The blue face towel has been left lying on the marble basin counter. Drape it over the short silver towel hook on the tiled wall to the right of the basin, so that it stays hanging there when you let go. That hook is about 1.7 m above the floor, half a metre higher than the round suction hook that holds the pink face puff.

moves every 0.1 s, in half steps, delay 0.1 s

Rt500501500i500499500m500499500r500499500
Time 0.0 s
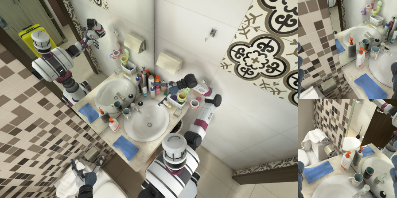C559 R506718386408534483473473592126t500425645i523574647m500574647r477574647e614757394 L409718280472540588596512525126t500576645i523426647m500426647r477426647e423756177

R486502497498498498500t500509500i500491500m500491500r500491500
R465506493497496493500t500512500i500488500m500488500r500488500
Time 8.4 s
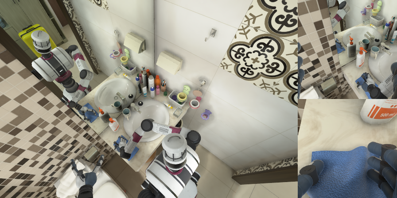C559 R414864345456565562561471574063t500456645i523537647m500537647r477537647e489784356 L409718280472539588596512525126t500576645i523426647m500426647r477426647e423756177

R502506502506500493500t500505500i500495500m500495500r500495500
R501506504505502495500t500505500i500495500m500495500r500495500e501516494
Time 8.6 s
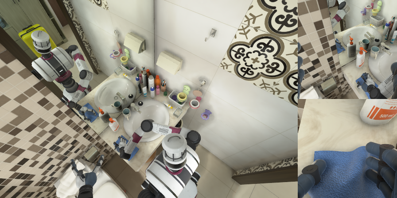C559 R414864345457565563561469573057t500460645i523534647m500534647r477534647e488785355 L409718280472539588596512525126t500576645i523426647m500426647r477426647e423756177

R501504504507500495500t500505500i500495500m500495500r500495500
R502504502505500495500t500505500i500494500m500494500r500494500e501512496
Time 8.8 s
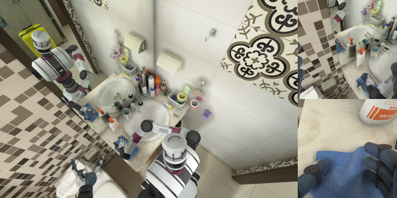C559 R414864345458564564561468573051t500463645i523531647m500531647r477531647e488786355 L409718280472539588596512525126t500576645i523426647m500426647r477426647e423756177

Rt500505501i500494500m500494500r500494500
Rt500505501i500494500m500494500r500494500
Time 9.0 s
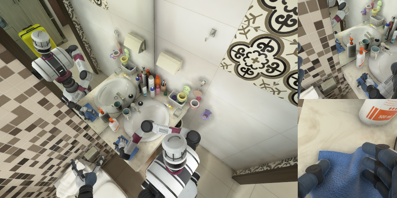C559 R414864345458564565560466572045t500466645i523528647m500528647r477528647e489787354 L409718280472540588596512525126t500576645i523426647m500426647r477426647e423756177

Rt500505501i500494500m500494500r500494500
R500504502t500505500i500494500m500494500r500494500
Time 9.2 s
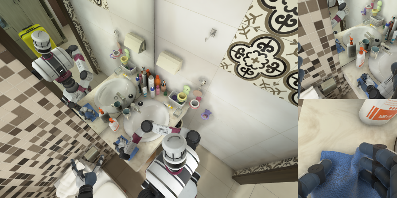C559 R414864345459564565560466572038t500469645i523525647m500525647r477525647e489787354 L409718280472540588596512525126t500576645i523426647m500426647r477426647e423756177

R500504502t500506500i500494500m500494500r500494500
Rt500506500i500494500m500494500r500494500
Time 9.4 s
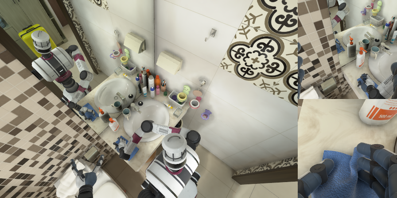C559 R414865345459564565560466572032t500472645i523521647m500521647r477521647e489787354 L409718280472539588596512525126t500576645i523426647m500426647r477426647e423756177

R502504502t500505500i500494500m500494500r500494500
Rt500505500i500494500m500494500r500494500
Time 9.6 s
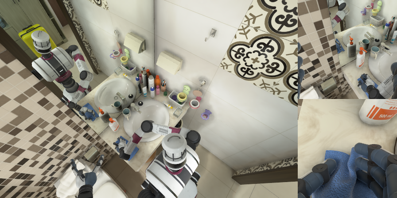C559 R414865345459564565560465572025t500475645i523518647m500518647r477518647e489788354 L409718280472539588596512525126t500576645i523426647m500426647r477426647e423756177

Rt500505500i500494500m500494500r500494500
R500504500t500505500i500494500m500494500r500493499
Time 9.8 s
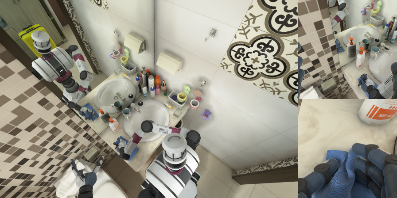C559 R414865345459564565560465572019t500478645i523515647m500515647r477517648e489788354 L409718280472539588596512525126t500576645i523426647m500426647r477426647e423756177

Rt500505500i500494500m500494500r500492499
Rt500505500i500494500m500494500r500497499
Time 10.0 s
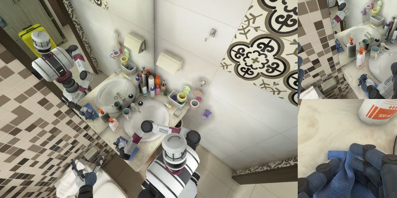C559 R414865345459564565560465572013t500480645i523511647m500512647r477516648e489788354 L409718280472539588596512525126t500576645i523426647m500426647r477426647e423756177

Rt500505500i500494500m500494500
Rt500505500i500494500m500493500
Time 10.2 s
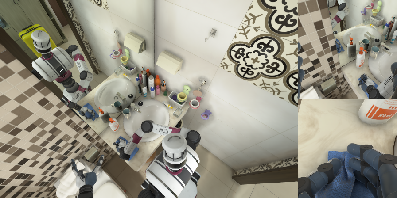C559 R414865345459564565560465572008t500483645i523508647m500509647r477516648e489788354 L409718280472539588596512525126t500576645i523426647m500426647r477426647e423756177

Rt500506500i500494499m500493499
Rt500506500i500494500m500492499
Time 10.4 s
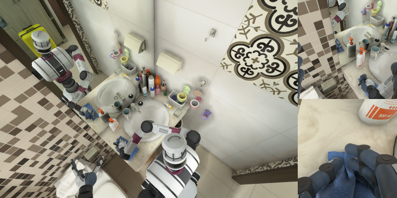C559 R414865345459564565560465572005t500484645i523505647m500507648r477516648e489788354 L409718280472540588596512525126t500576645i523426647m500426647r477426647e423756177

Rt500507499m500493498
Rt500508497i500497499m500492497r500494498
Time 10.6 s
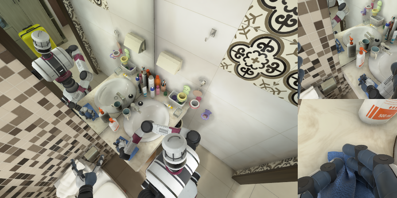C559 R414865345459564565560465572004t500485646i523502647m500507649r477516648e489788354 L409718280472540588596512525126t500576645i523426647m500426647r477426647e423756177

Rt500521490i500491495m500485493r500486495
Rt500531481i500485491m500478489r500480492
